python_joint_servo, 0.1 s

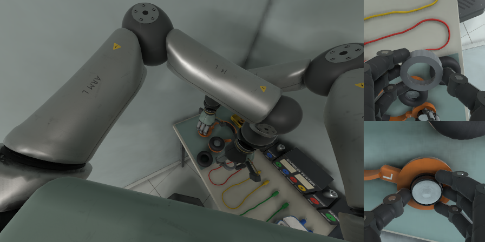R joints 105 7 -127 87 -55 16 18, 551 -43 38, 0 0 -100, -88 47 0, 38, tips 0 -26 144, 23 22 146, 0 30 147, -23 19 145. L joints 112 -13 -101 105 -70 17 138, 327 -138 142, 0 1 -100, -32 95 1, 46, tips 0 29 144, 23 -26 146, 0 -35 147, -23 -25 146. Torso joints 707. Base. Camera 129 13 624, 60 12 -79, 19 -98 0
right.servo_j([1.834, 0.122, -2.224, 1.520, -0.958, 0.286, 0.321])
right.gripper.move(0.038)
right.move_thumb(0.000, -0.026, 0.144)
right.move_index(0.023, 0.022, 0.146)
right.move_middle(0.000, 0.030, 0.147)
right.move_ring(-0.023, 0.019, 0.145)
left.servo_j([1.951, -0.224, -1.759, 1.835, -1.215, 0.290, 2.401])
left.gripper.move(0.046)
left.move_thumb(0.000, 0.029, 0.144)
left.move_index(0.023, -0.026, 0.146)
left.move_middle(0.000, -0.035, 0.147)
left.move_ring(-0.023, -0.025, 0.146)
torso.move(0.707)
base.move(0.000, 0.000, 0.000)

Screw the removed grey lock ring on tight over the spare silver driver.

right.servo_j([1.834, 0.121, -2.225, 1.520, -0.959, 0.285, 0.321])
right.gripper.move(0.055)
right.move_thumb(0.000, -0.036, 0.144)
right.move_index(0.023, 0.033, 0.146)
right.move_middle(0.000, 0.039, 0.147)
right.move_ring(-0.023, 0.031, 0.146)
left.gripper.move(0.032)
left.move_thumb(0.000, -0.007, 0.127)
left.move_index(0.023, -0.008, 0.141)
left.move_middle(0.000, -0.004, 0.137)
left.move_ring(-0.023, -0.011, 0.143)
